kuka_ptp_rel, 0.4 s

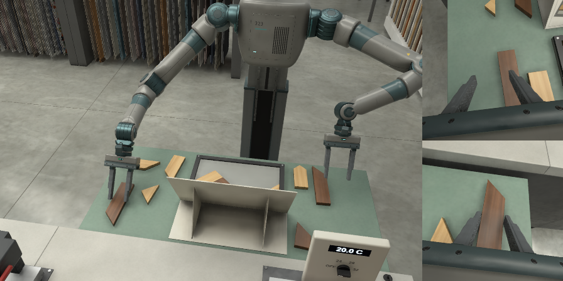R joints 34 42 -26 67 -135 52 5, 780 -523 869, 62 -1 -79, -2 -100 0, 54. L joints 74 60 -106 123 -144 64 83, 567 317 923, 47 1 -88, 4 -100 0, 76. Torso joints 837. Base. Camera 1749 7 1953, -78 -13 -61, -17 99 0

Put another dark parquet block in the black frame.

R: PTP_REL {A1 -5.44, A2 5.27, A3 1.61, A4 14.19, A5 0.22, A6 5.01, A7 5.94}
R: GRIP(47.9)
L: PTP_REL {A1 -0.01, A2 0.05, A3 0.00, A4 0.11, A5 -0.07, A6 0.06, A7 0.06}
